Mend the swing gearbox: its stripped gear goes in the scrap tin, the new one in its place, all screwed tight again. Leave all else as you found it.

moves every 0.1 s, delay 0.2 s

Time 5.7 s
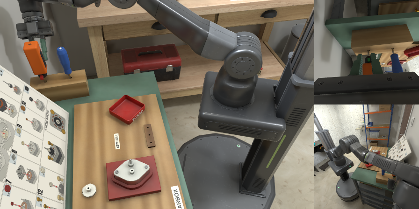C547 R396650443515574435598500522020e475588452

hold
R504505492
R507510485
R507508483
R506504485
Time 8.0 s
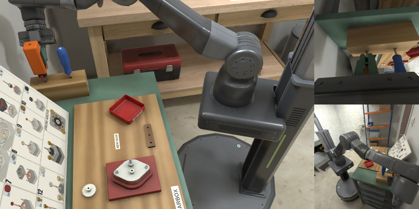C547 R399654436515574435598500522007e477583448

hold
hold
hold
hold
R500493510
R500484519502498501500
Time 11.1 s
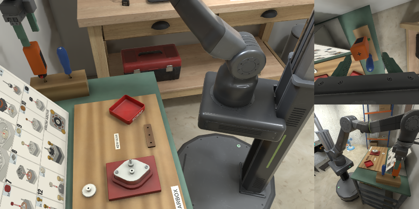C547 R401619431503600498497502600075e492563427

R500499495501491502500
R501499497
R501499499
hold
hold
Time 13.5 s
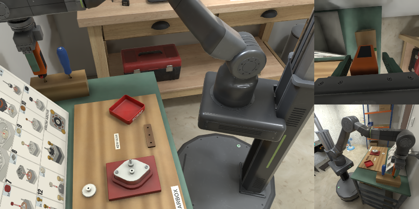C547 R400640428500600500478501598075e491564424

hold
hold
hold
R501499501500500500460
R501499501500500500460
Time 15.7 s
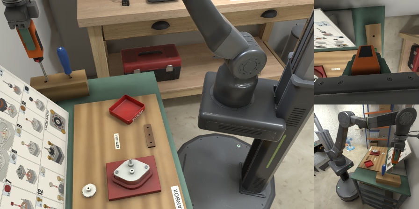C547 R408617418500600500478500598042e500556421

R534497461
R533497461
R533497461
R534497461
R534496461
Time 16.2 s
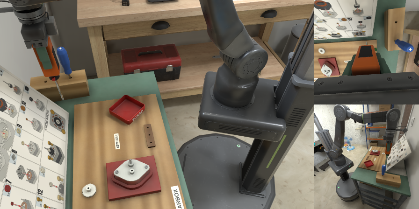C547 R427616396499600500478500598042e516546415

R534496461
R533497461
R533497461
R534497461
R534497462
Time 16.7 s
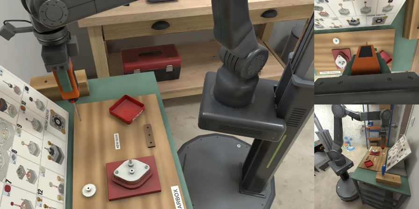C547 R445615373499600500478500598042e529541409

R533496462
R533498461
R532502462
R530506466
R523509475499500499500
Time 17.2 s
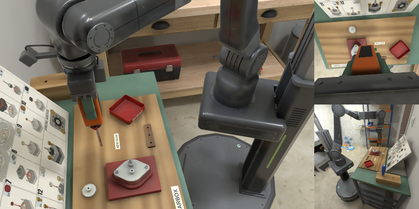C547 R463615351499600500478500598042e538539404

R515510485
R507506494500500499500
R502501499
hold
hold
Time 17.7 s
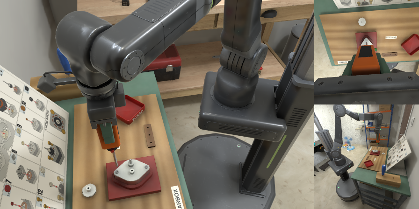C547 R472620341501600500478500598042e541539400

hold
hold
hold
R500498501
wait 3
R500504501
R499513500
R498516499
R499511500
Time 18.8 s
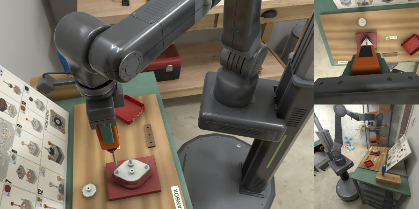C547 R472621341501600500478500598042e540539399

R501505501
R501503501
R501505501
R500506501
R500507501
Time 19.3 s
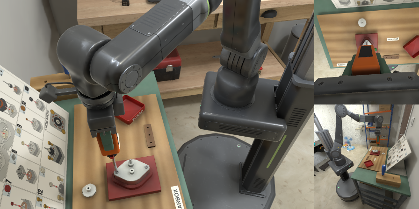C547 R471626341501600500478500598042e539540398

R500508501
hold
hold
hold
hold
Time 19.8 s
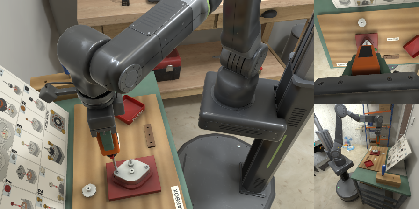C547 R471625341501600500478501598042e539540398

hold
hold
hold
hold
R500509501
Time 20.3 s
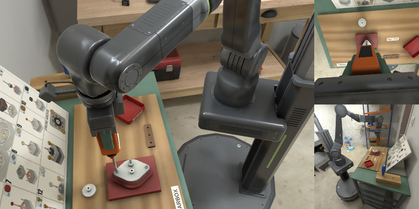C547 R471625341501600500478501598042e539540398

R500508500
hold
hold
hold
R500509501
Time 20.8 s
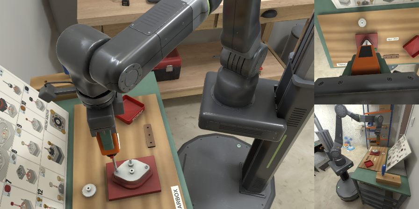C547 R471625341501600500478500598042e539541398

hold
R500509501
hold
R500509501
hold
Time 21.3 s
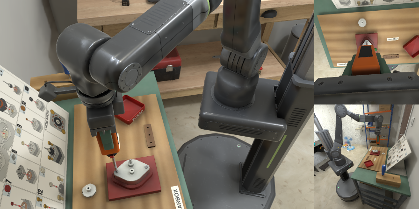C547 R471625341501600500478500598042e539540398

R500508501
hold
hold
hold
R501509501
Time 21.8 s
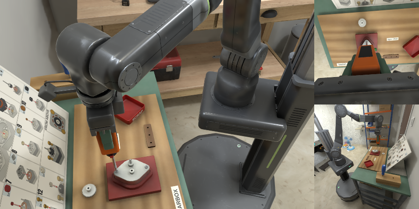C547 R471625341501600500478500598042e539540398

hold
hold
R500509500
hold
hold
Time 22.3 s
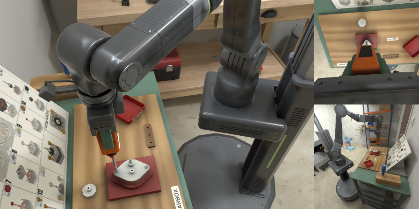C547 R471625341500600500478500598042e539540398

hold
hold
hold
hold
R500505501
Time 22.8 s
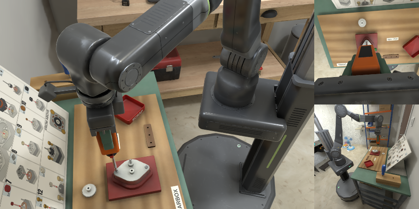C547 R471625341501600500478500598042e539540398

R500501501
R501497501
R501492501
R502484502
R506479503
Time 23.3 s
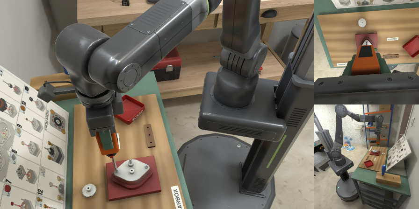C547 R471625340501600500478500598042e539540398

R520482504
R534488507500500501500
R540495508
R538500508
R525507505
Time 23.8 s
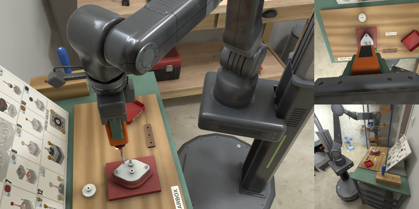C547 R479617342500600500478500598042e546537403

R512511503500500500500
R504508501
hold
hold
R500500502
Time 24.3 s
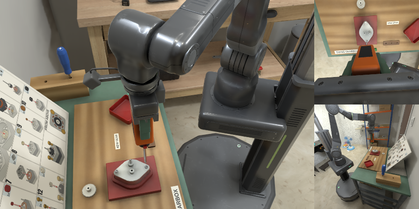C547 R491621344500600500478500598042e552534408

R500507502
R500513501
R501512501
R501508501
R500505501
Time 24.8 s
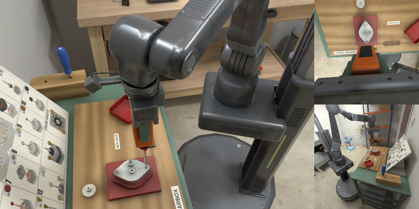C547 R491624345500600500478500598042e552534408

R500507501
hold
R500508501
hold
hold
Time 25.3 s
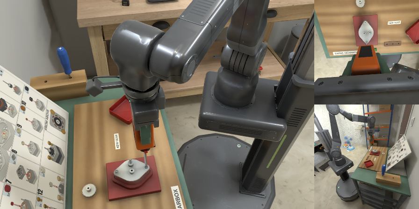C547 R491625345500600500478500598042e551534407

hold
R500508501
hold
hold
hold
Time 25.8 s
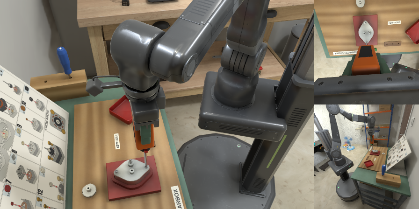C547 R491625345500600500478500598042e552534407

hold
hold
hold
R500508501
hold
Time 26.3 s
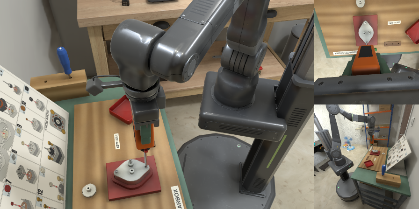C547 R491625345499600500478500598042e552534407

hold
hold
hold
R500508501
hold
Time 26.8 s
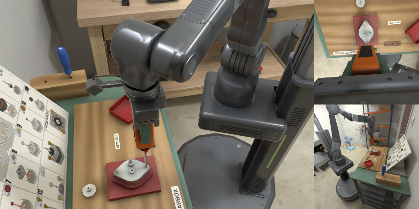C547 R491625345499600500478500598042e552534407

hold
hold
hold
R499508501
hold
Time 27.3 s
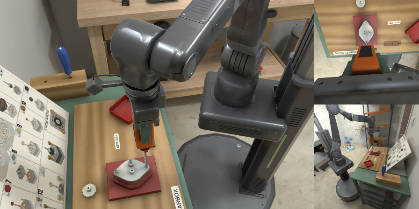C547 R491624345499600500478500598042e552534407

hold
R500508501
hold
hold
hold
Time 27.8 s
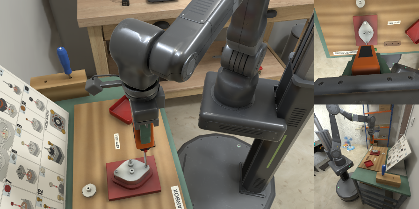C547 R491625345500600500478500598042e552534407

R500507501
hold
hold
hold
hold
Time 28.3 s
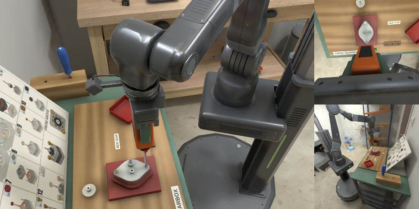C547 R491625345500600500478500598042e552534407

hold
R500504501
R500500501
R500496501
R500491501
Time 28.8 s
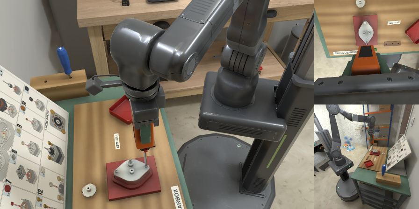C547 R491625345500600500478500598042e552534407

R501481501
R499474503
R490473511
R479478521
R470488529
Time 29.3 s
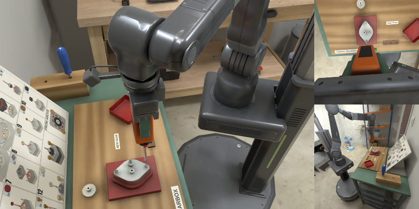C547 R491618345500600500478500598042e553534409

R465497533
R463502535
R463502536
R464501536
R464501535
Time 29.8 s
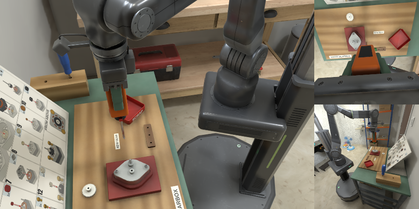C547 R474613360500600500478500598042e548534413

R464502535
R463501535
R464501535
R464501535
R464501536
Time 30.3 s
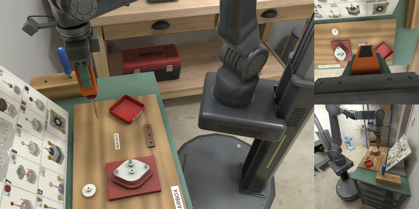C547 R453614379500600500478500598042e537536414

R464501536
R465501535
R465500535
R464500535
R464501535
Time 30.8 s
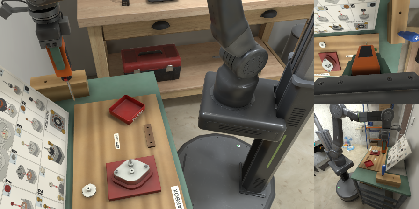C547 R432615398500600500478500598042e522542416

R465501535
R466501535500501500500
R467502533
R470503529
R478505522
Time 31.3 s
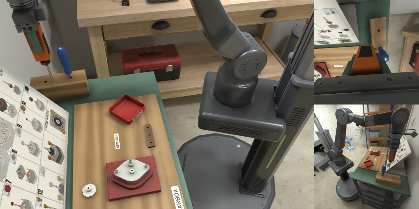C547 R411617418500600500479500598042e504553421

R486507515
R494504508
hold
hold
hold
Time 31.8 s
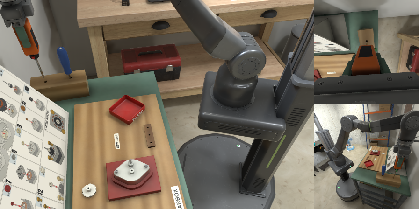C547 R400620428500600500479500598042e493562424

hold
hold
hold
R502498500
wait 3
R502504500
R502509500
R501512500
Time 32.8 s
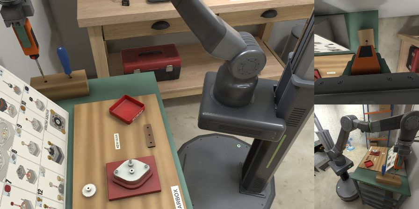C547 R400620428500600500479500598042e493562424

R501514501
R501519501
R502522501
R502522501
R501520500
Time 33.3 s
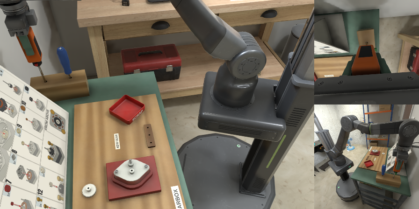C547 R400629428500600500479500598042e492562424

R501516500
R501511500500500500530
R501505501
R501500501
hold
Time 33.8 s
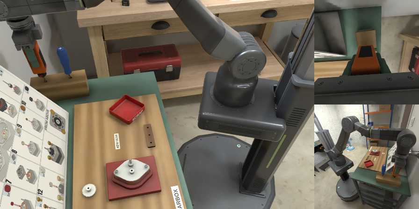C547 R400640428501600500479500598042e491564424

hold
hold
R508488502
R516477503
R522468504
R523466503500501500460
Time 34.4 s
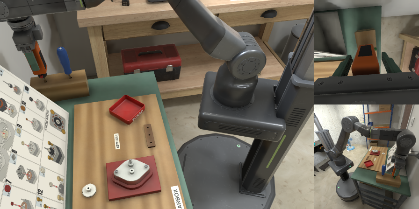C547 R401638428500600500479500598072e492562424

R524473493498507498460
R525484481497513495460
R526496473496515494467
R528505468496516494500
R529510467496517494500
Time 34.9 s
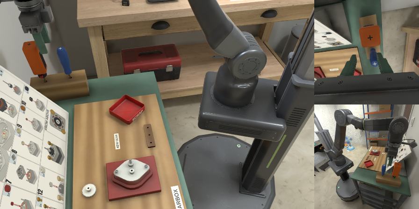C547 R413624425503600497489503599038e503552424

R529510467496517494500
R529510467496516494500
R529510466495516494500
R528510467495517494500
R528510467496517495500
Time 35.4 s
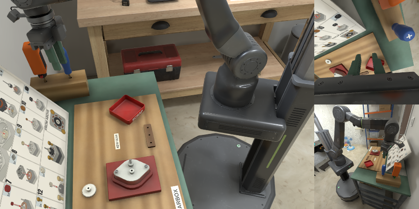C547 R429629407512598488522510597027e512547420

R528510467496516495500
R528510467495516494500
R528510467495517494500
R528510467496517494500
R528509466496516494500
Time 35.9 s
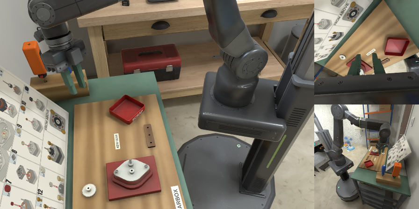C547 R444635388517595475553513584027e520543417

R528509466496516494500
R528509467495517495500
R527510467495517495500
R527510467496516494500
R527510467496516494500
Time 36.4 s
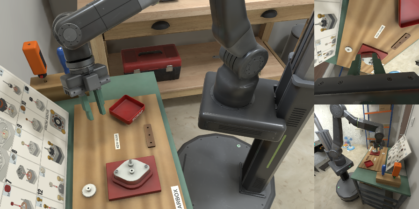C547 R460641369517591462578511561027e527540413

R527509467495517495500
R527509468495517495500
R527510468496516494500
R525511470496515495500
R519512477497511497500
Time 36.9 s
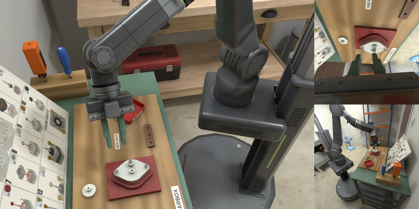C547 R474647350512586450595506532027e534538410

R512511486498506498500
R506507494
hold
hold
hold
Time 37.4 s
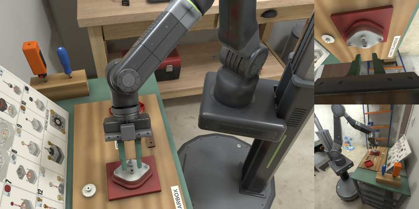C547 R483654339508583445599501515027e536539405

hold
hold
R500500501
hold
R500499501
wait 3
R500505500
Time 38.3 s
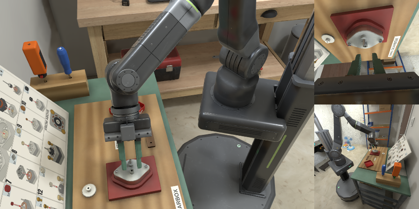C547 R483654339508583445599501515027e536539405

R499511500
R499513500
R500512501
R501509501
R501507501
hold
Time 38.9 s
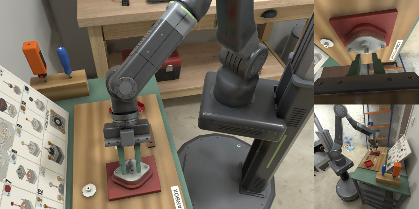C547 R482659338508583445599501516027e533541403

hold
R500499501500500500474
hold
hold
R501499501
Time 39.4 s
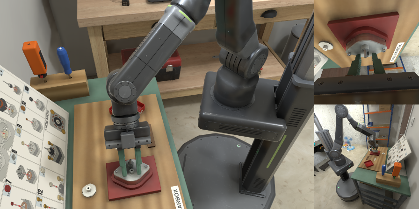C547 R482661338508583445599500515027e532542402

hold
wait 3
R501493501
R501485501
R501482501
R500481501
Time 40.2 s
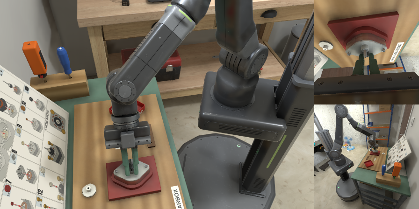C547 R482660338508583445599500515011e532541402

R500475502
R500473507
R497486522
R493504536
R493518540
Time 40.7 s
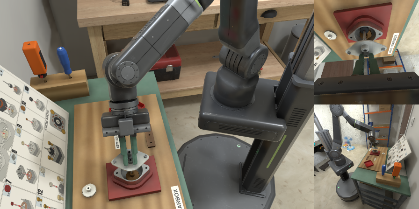C547 R482648340508583445599501515011e539537408

R494527538
R494530533
R495528527
R498525517
R500520509
